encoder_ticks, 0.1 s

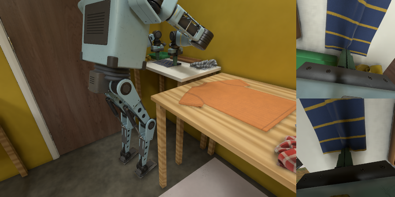R joints 67 27 -72 101 55 -93 -8, 422 -104 817, 0 1 -100, 97 -26 0, 0. L joints 47 6 -28 88 20 -111 -75, 486 131 818, 0 0 -100, -96 27 0, 2. Torso joints 476. Base. Camera -597 -796 1127, 63 63 -44, 69 -73 -6
2805,2357,1230,3197,2671,988,1955,0,2582,2115,1727,3047,2276,782,1190,2,476,0,0,2048

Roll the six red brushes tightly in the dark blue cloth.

2803,2357,1229,3201,2669,986,1959,2,2578,2117,1727,3053,2276,779,1191,3,476,0,0,2048
